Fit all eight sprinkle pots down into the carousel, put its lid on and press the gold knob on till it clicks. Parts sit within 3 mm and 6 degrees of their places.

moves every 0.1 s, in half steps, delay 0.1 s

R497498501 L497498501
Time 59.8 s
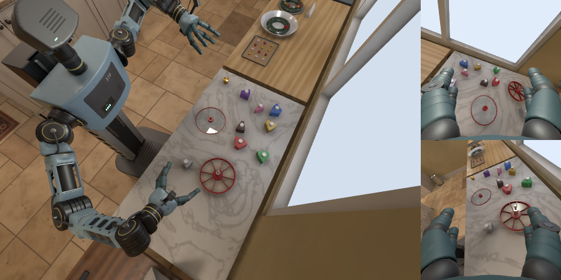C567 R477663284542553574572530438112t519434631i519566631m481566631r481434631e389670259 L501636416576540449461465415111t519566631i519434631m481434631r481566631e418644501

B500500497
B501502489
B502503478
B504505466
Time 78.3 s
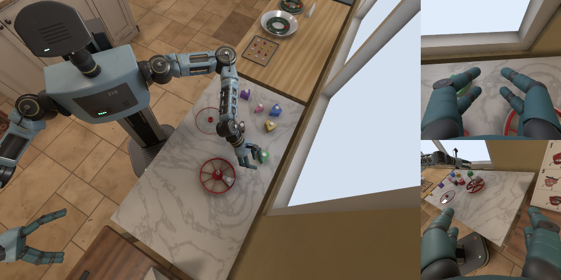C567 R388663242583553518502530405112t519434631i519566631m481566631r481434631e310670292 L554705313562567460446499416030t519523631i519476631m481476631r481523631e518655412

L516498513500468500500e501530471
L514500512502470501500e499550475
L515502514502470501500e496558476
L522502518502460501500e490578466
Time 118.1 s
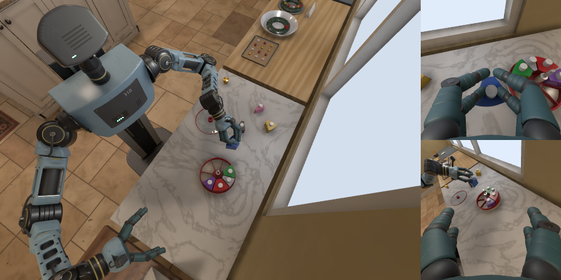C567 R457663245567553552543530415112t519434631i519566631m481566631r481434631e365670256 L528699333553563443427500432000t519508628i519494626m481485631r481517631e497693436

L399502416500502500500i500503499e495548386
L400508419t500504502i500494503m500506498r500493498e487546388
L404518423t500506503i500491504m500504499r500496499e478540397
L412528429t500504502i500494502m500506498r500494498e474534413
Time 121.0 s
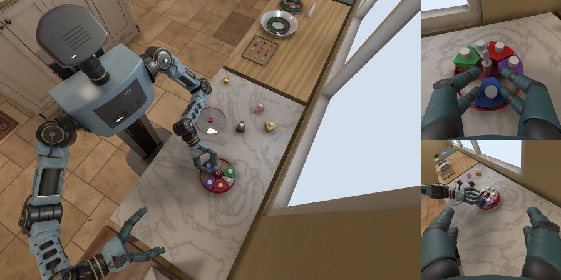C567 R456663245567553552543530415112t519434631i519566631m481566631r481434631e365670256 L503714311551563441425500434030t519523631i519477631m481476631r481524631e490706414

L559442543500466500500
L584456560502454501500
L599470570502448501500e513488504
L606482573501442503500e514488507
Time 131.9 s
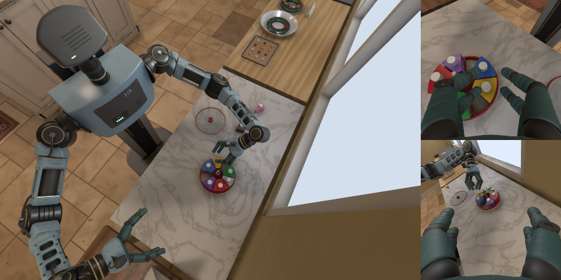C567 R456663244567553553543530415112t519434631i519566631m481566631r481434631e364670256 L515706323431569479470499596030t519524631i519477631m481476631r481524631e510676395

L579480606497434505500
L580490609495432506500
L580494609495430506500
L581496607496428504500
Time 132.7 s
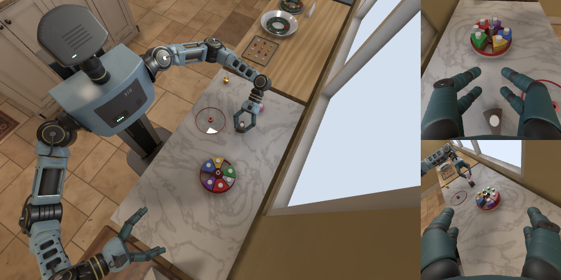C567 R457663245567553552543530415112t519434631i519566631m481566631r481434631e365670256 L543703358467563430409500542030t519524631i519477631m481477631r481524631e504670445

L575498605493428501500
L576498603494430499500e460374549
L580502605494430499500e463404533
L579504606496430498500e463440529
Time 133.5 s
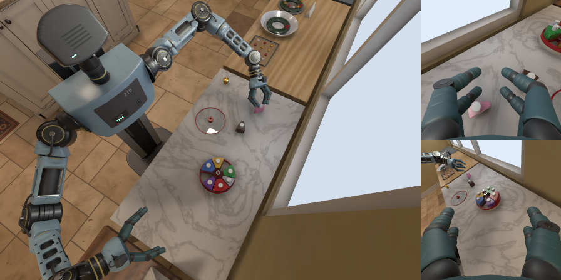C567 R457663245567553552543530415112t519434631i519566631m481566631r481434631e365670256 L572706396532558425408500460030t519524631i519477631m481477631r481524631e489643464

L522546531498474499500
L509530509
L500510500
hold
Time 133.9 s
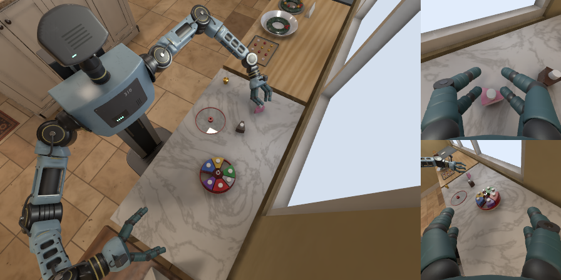C567 R457663245567553552543530415112t519434631i519566631m481566631r481434631e365670256 L575712400541557429413500450030t519524631i519477631m481477631r481524631e489647465

hold
hold
hold
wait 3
L496510498
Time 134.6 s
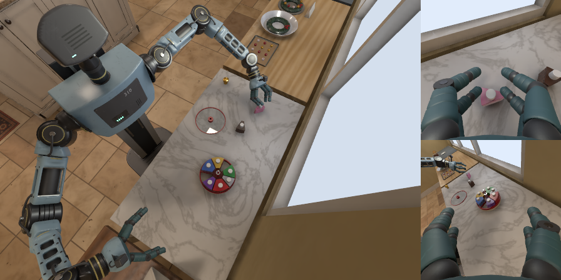C567 R457663245567553552543530415112t519434631i519566631m481566631r481434631e365670256 L575712399541557429413500450030t519524631i519477631m481477631r481524631e489647465

L497524496t500494500i500505500m500505500r500495500
L498534499
L498536499t500494500i500506500m500505500r500495500
L498528499t500495500i500505500m500505500r500495500
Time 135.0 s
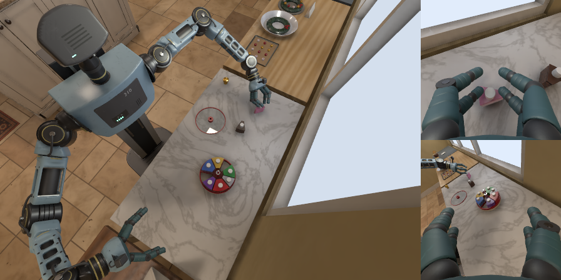C567 R457663245567553552543530415112t519434631i519566631m481566631r481434631e365670256 L575717399541557429413500450020t519518631i519481631m481481631r481520631e490650465

L498520499t500496500i500505500m500505500r500495500
Lt500498499i500503499m500503499r500497499
Lt500496498i500507497m500507497r500492497
Lt500499500i500501500m500503500r500496500
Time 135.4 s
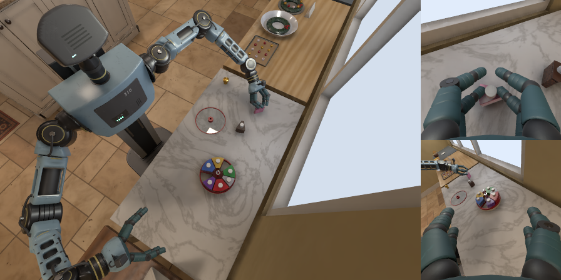C567 R457663245567553552543530415112t519434631i519566631m481566631r481434631e365670256 L575720399541557429413500450010t519514630i519487630m481484631r481517631e490652464

L497500501t500500501m500503500r500496500
Lm500504500r500495500
L497496501t500501500
L498478499500498500500m500505499r500494499
L496454496m500506499
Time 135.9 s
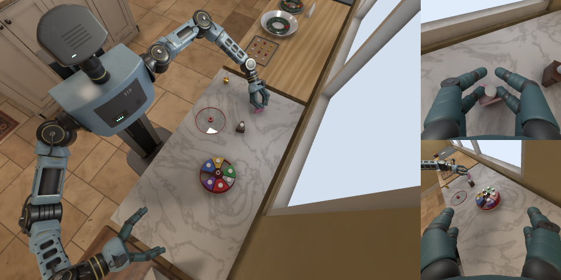C567 R457663245567553552543530415112t519434631i519566631m481566631r481434631e365670256 L575719399541557429413500450011t519514631i519486631m481483632r481517632e490651465

L486426479500496500500r500494498
L471410459500494500500m500507498r500493498
L453414432500492500500r500493497
L443428413500490500500m500508497r500492497
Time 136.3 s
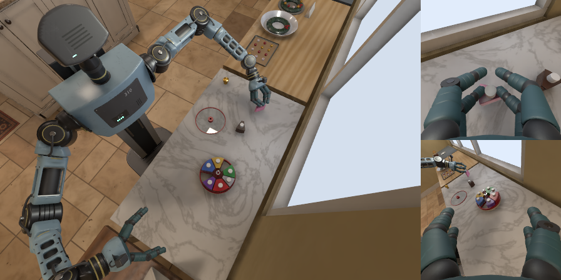C567 R457663245567553552543530415112t519434631i519566631m481566631r481434631e365670256 L573708395543558431415500447011t519514631i519486631m481483632r481516632e486646467

L438450404498490499500e503454490
L440466405498490499500m500509497r500492497e512452481
L444478411498492499500r500491497e521454472
L445484417497494501500m500510496r500491496e523476476
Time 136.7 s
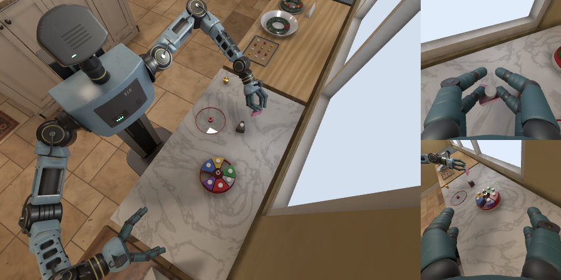C567 R457663245567553552543530415112t519434631i519566631m481566631r481434631e365670256 L563700379548558434418501442011t519514631i519486631m481483632r481516632e487637465

L447488422497494501500e523516485
L449490423497492501500r500490496
L445490414498490499500m500510496
L436488399498488499500m500511496r500489496
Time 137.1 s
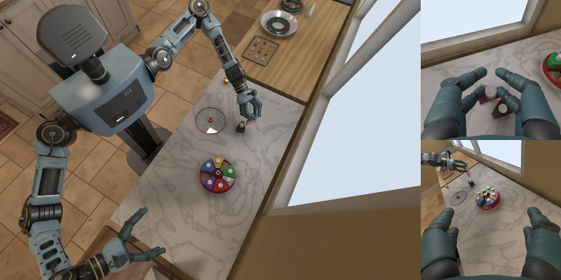C567 R457663245567553552543530415112t519434631i519566631m481566631r481434631e365670256 L556698367549558435420500440011t519514631i519486631m481484632r481516632e490639463

L430486389499488497500
L426484385499486497500r500488496
L426484385498488499500m500512496
L426486385500488500500r500487495
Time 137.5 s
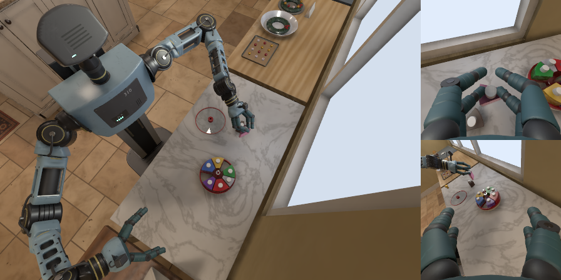C567 R457663245567553552543530415112t519434631i519566631m481566631r481434631e365670256 L543696346555557439425500433011t519514631i519486631m481484631r481516632e501660453

L426490385500488500500
L424496384500488500500m500513495
L424508388500490500500r500486495e520588349
L430520398500490500500m500514495e506568362
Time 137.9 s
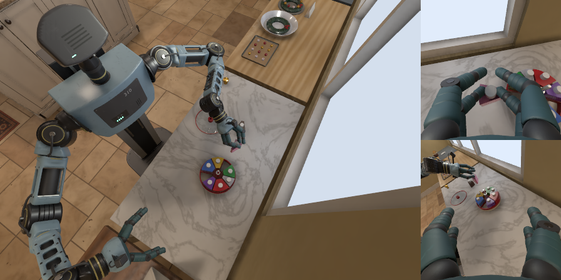C567 R457663245567553552543530415112t519434631i519566631m481566631r481434631e365670256 L532695326559558443430500428011t519514631i519486631m481484632r481516631e508679429

L446538424
L467548454498496499500r500485495
L484542483m500515495
hold
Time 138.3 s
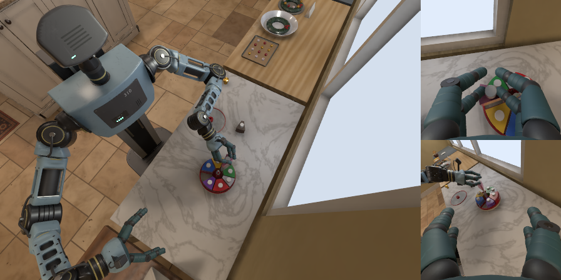C567 R456663244567553552543530415112t519434631i519566631m481566631r481434631e365670256 L524701313561557446433500425011t519514631i519486631m481484632r481516632e507686416

Lm500515494r500484494
Lm500516494
hold
Lm500516493r500483493
Lm500517493
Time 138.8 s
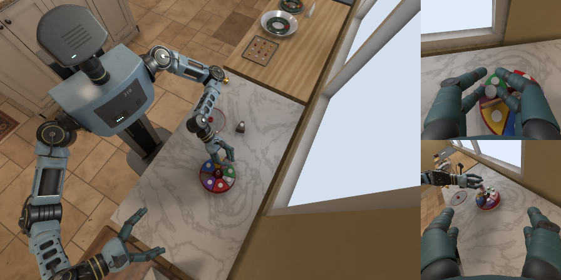C567 R456663245567553552543530415112t519434631i519566631m481566631r481434631e365670256 L523703313561557445433500426011t519514631i519486631m481484632r481516632e506687417

hold
L502498505r500482493
Lm500517493
hold
Lm500518492r500481492
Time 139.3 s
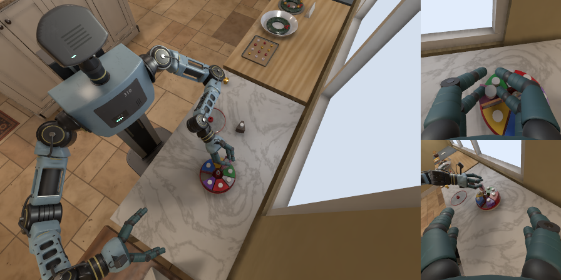C567 R456663245567553552543530415112t519434631i519566631m481566631r481434631e365670256 L524703314561557445433500426011t519514631i519486631m481484632r481516632e507686417

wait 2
L497512501m500519492
L497526501502502501500r500480491
L497538501
L498540504m500519491
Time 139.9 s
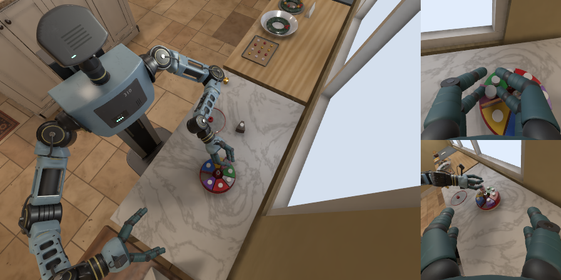C567 R456663245567553552543530415112t519434631i519566631m481566631r481434631e365670256 L523707313561558445433500426011t519514631i519486631m481484632r481516632e506687418

L498538504m500520491r500479491
L498534504
L499528502e498502504
L499522502t500506500i500493500m500514492r500485492e498502504
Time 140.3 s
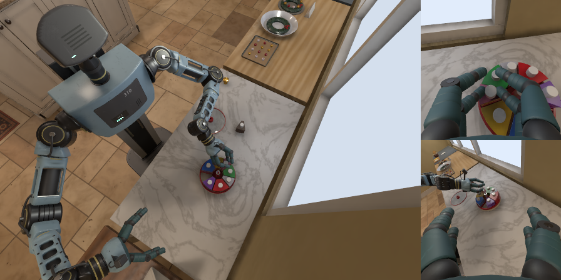C567 R456663245567553552543530415112t519434631i519566631m481566631r481434631e365670256 L523713314560558445433500426011t519514631i519486631m481484632r481516632e505689419

L499514502t500509500i500490500m500510493r500489493e498504504
L499510502m500508493r500491493e495510502
L499504502m500507494r500492494e495510502
Lm500506496r500494496
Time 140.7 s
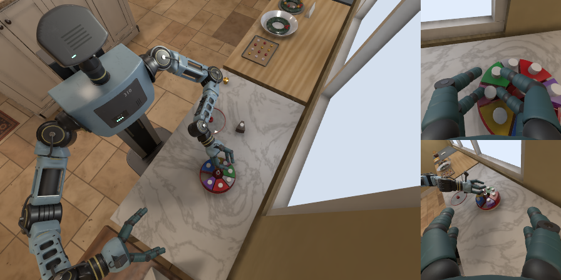C567 R456663245567553552543530415112t519434631i519566631m481566631r481434631e365670256 L523715314560558445433500426028t519522631i519478631m481483629r481516629e504690419

Lm500505497r500495497
Lm500504499r500497498
Lm500503500r500498499
Lm500502500r500499500
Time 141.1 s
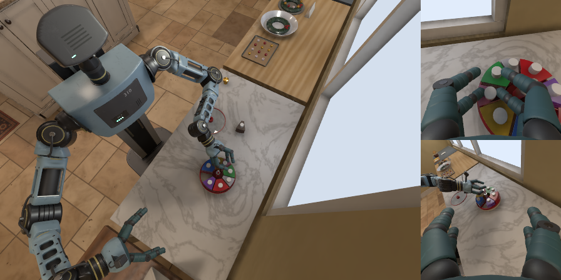C567 R456663245567553552543530415112t519434631i519566631m481566631r481434631e365670256 L523715314560558445433500426030t519523631i519476631m481483628r481516628e504691419

Lm500501501r500500501
Lm500500501r500501501
Lm500499502r500502502
Lm500498502r500503502
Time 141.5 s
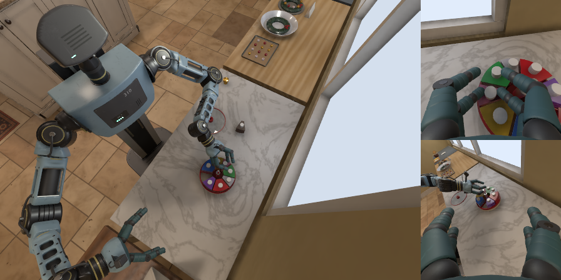C567 R456663245567553552543530415112t519434631i519566631m481566631r481434631e365670256 L523715314560558445433500426030t519523631i519476631m481482630r481518629e504691419

Lt500503500i500497500m500493501r500507502
Lm500493501r500507501
L499498502m500494500
hold
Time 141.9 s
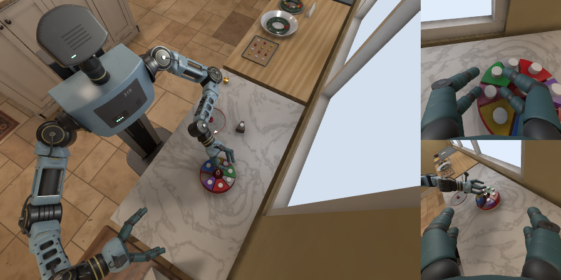C567 R456663245567553552543530415112t519434631i519566631m481566631r481434631e365670256 L523715314560558445433500426035t519526631i519474631m481476631r481524631e504691419

Lm500498500
Lr500501500
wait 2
L502474505t500499500i500502500m500502500r500498500
L506450514500496500500t500495499i500508498m500507498r500492498
L518440545499486502500t500498500i500503500m500503500r500497500
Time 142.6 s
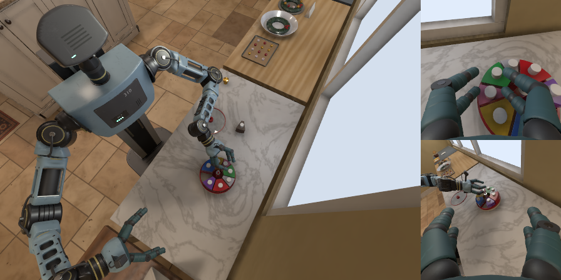C567 R456663245567553552543530415112t519434631i519566631m481566631r481434631e365670256 L524712314561558445433500426032t519525631i519476631m481476631r481524631e504690419

L531448576501476503500t500494499i500509498m500508498r500491498
L545466603501468503500t500500501i500498501m500499501r500502501
L552480615503464504500e488492568
L554492621503462504500i500496501r500504501e474508570
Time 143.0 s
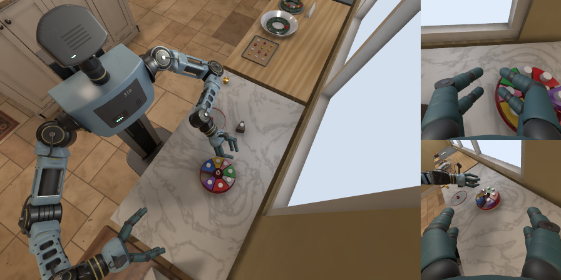C567 R456663245567553552543530415112t519434631i519566631m481566631r481434631e365670256 L529705326566559454443500418026t519522631i519479630m481479630r481520630e505687425

L555498623503460504500t500501500e462522566
L556500624504458502500e458524562
L556504624504458502500m500499500e454526557
L555510623503460504500e446528554
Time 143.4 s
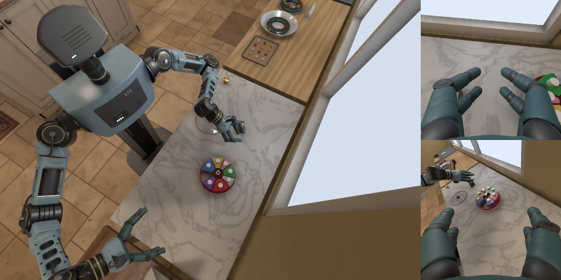C567 R456663245567553552543530415112t519434631i519566631m481566631r481434631e365670256 L539704350574561473466499406030t519523631i519477631m481477631r481523631e498689439

L551518617501462503500e439536546
L541534597502468501500e434548530
L530548571502476501500e436554513
L517542542e453542501
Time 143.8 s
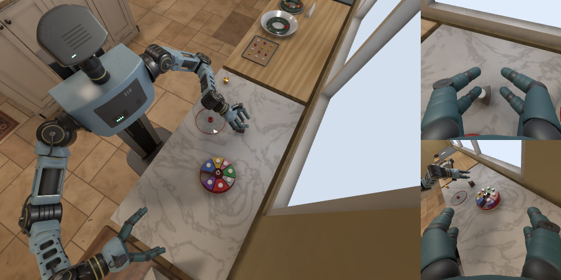C567 R456663245567553552543530415112t519434631i519566631m481566631r481434631e365670256 L546708366576563485482499402030t519523631i519477631m481476631r481523631e490693446

L507524521502492501500
hold
hold
hold
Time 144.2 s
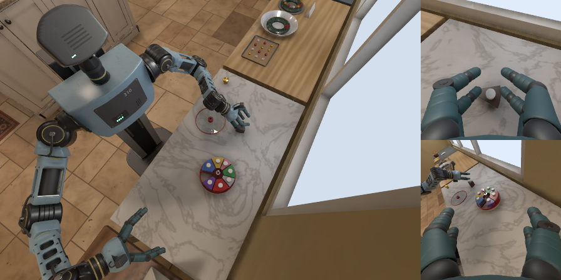C567 R456663245567553552543530415112t519434631i519566631m481566631r481434631e365670256 L548712370577563489487500401030t519523631i519477631m481476631r481523631e484699446

L499514502e487514494
L497526501499500497500t500495500i500505500m500505500r500495500e474526489
L497536501e470526492
L497534501t500495500i500505500m500505500r500495500
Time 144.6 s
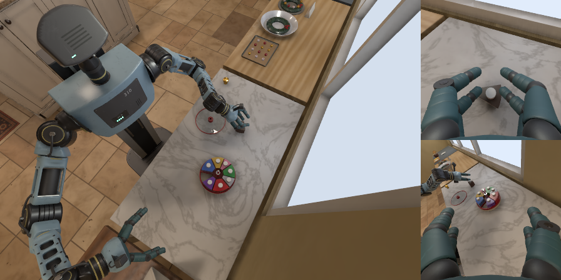C567 R456663245567553552543530415112t519434631i519566631m481566631r481434631e365670256 L548716369577563489487500401023t519520631i519480631m481479631r481520631e481702445

L499530502t500495500i500505500m500505500r500495500
L499520502t500496500i500505500m500505500r500495500
L499512502t500498499i500503499m500503499r500498499
Lt500496498i500507497m500507497r500493497
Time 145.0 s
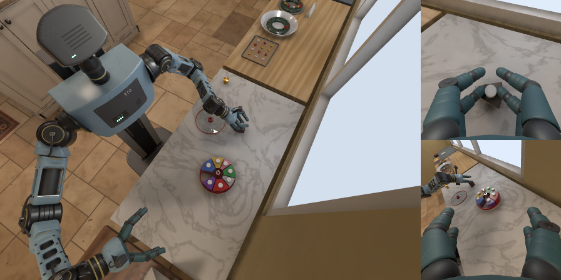C567 R456663245567553552543530415112t519434631i519566631m481566631r481434631e365670256 L548720369577562489487500401014t519515631i519485631m481483631r481517631e479703445

Lt500493497i500511495m500513495r500487495
Lt500492497i500513495m500515494r500485494
Lt500495498i500509496r500485494
L499496502i500504498
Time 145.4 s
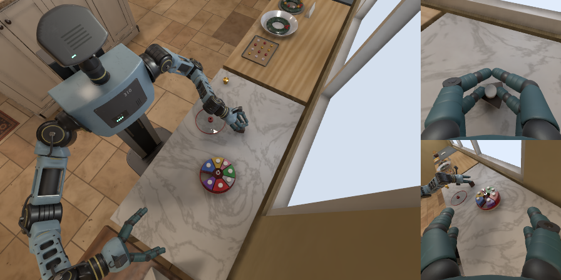C567 R456663245567553552543530415112t519434631i519566631m481566631r481434631e365670256 L548720369577562489487500401000t519508628i519495627m481484630r481516630e479703445

L497478501500502500500t500501500i500499500m500511496r500489496
L496454496500508500500t500506502i500492503m500503499r500497499
L487428482500516500500i500492503e526484497
L474414467500526500500t500501500i500499500m500509497r500491497e536480491
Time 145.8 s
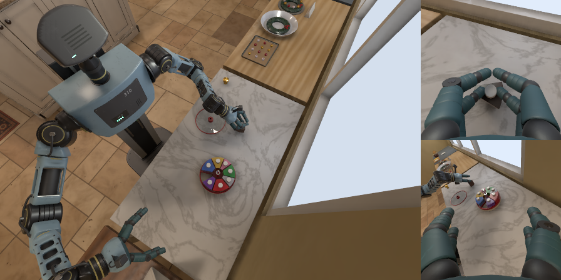C567 R457663245567553552543530415112t519434631i519566631m481566631r481434631e365670256 L547714368577563487483500401006t519513629i519490629m481483631r481517631e480702445

L457416443500536500500t500494497i500508496m500515494r500485494e539484479
L443430422500542500500i500509496r500485494e537492467
L431448405500546500500e533500456
L426464398500548500500t500498500i500503499e528506449
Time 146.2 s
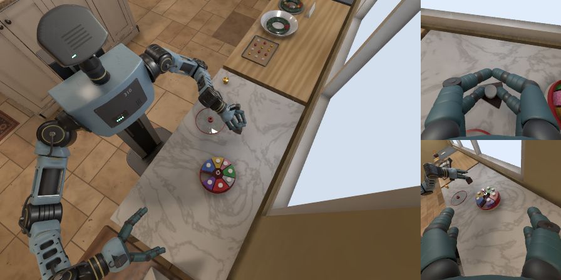C567 R456663245567553552543530415112t519434631i519566631m481566631r481434631e365670256 L539702356572563470462500408000t519508627i519495626m481484630r481516630e487700441

L423476394500550500500t500504502i500494503m500506498r500495498e525510445
L423482394500552500500t500506502i500492503m500503499r500497499e520510443
L423484394497552501500t500503501i500495502m500505498r500495498e519510440
L421486394497552501500t500497499i500504499m500512496r500488496e516510436
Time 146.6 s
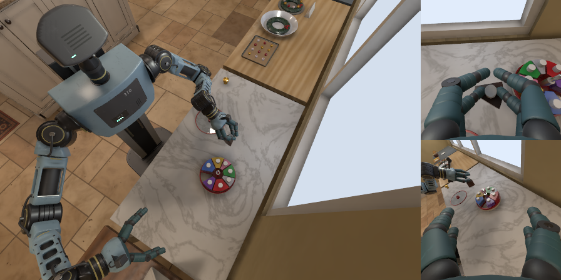C567 R456663245567553552543530415112t519434631i519566631m481566631r481434631e365670256 L528698340562563454440501420006t519513629i519490628m481483630r481517630e490701433

L421486394497552501500t500494498i500509496m500515494r500485494e515508429
L421488394499552502500r500485494e513506426
L421490394499550502500e510504422
L421494394499548502500t500501500i500499500m500510496r500489496
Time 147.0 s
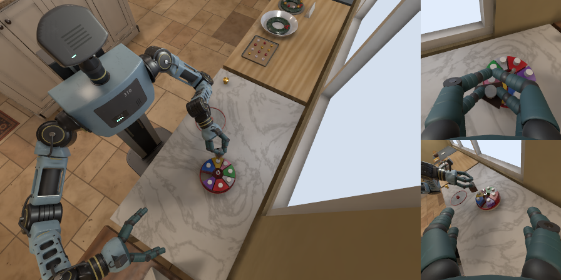C567 R456663245567553552543530415112t519434631i519566631m481566631r481434631e365670256 L514696321546563437419500441000t519509628i519495626m481484630r481516630e493702422

L422504396497546501500t500506502i500492503m500503499r500497499
L429516404497540501500
L447536431497532501500t500500501i500499501m500509497r500491497
L467548459500522500500t500494498i500508497m500515494r500485494
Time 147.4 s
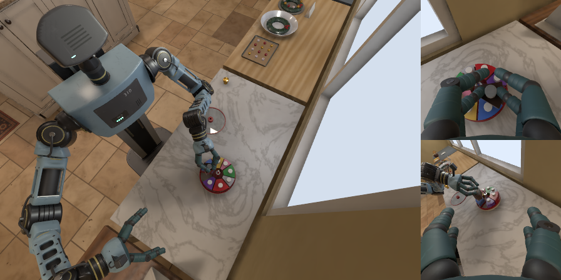C567 R456663245567553552543530415112t519434631i519566631m481566631r481434631e365670256 L502698303528563428407500463008t519513629i519489629m481483630r481517630e493703409

L486540484
L493522496t500496498
hold
Lt500504501i500494502m500505498r500494498
